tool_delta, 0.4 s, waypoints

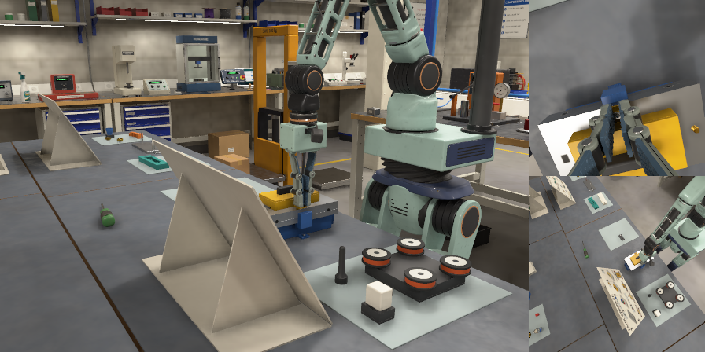R 91 345 1094, 0 100 0, -85 0 -53, 10. Base. Camera 442, 0 26 97, 100 0 0

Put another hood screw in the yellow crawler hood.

R500500498500500499514 B500500500
